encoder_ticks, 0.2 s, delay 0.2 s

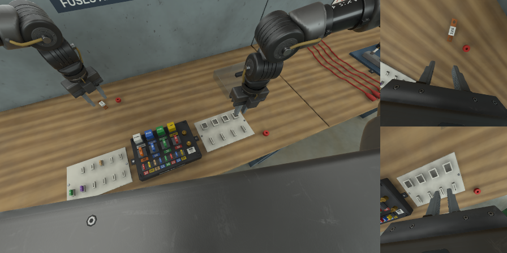R joints 107 38 -118 129 -69 0 -6, 413 -256 118, 0 0 -100, 7 -100 0, 18. L joints 104 34 -118 92 -70 11 7, 560 297 118, 0 0 -100, 63 -77 0, 42. Torso joints 744. Base. Camera 112 -9 602, 48 -8 -88, -16 -99 0
3266,2477,708,3518,1268,2047,1984,18,3232,2432,706,3094,1257,2174,2124,42,744,0,0,2048

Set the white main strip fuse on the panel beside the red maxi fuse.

3268,2478,708,3520,1267,2047,1986,18,3239,2432,706,3084,1251,2183,2114,42,744,0,0,2048
